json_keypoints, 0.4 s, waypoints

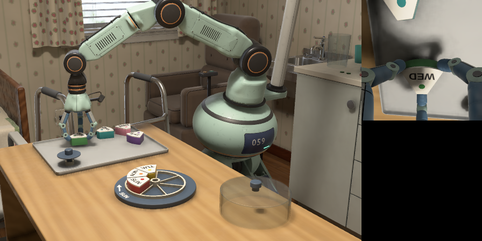R -192 -620 43, -1 -1 -100, 91 -41 0, 59, tips 0 -36 147, 32 17 146, -35 21 147. Base. Camera 1269 -1108 556, -81 50 -30, 52 85 0
{"arm": {"points": [-191.3, -618.9, 162.8, -228.1, -603.4, 42.9, -155.8, -636.2, 42.7], "thumb": [0.0, -36.5, 146.7], "index": [31.7, 16.8, 146.2], "middle": [-35.2, 20.6, 147.2]}, "base": [0.0, 0.0, 0.000]}

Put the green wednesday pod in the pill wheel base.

{"arm": {"points": [-165.8, -612.6, 199.9, -195.9, -600.2, 80.0, -137.0, -626.9, 79.8], "thumb": [0.0, -32.5, 145.7], "index": [25.9, 17.0, 144.7], "middle": [-26.3, 15.3, 145.1]}, "base": [-0.1, 0.2, 0.000]}
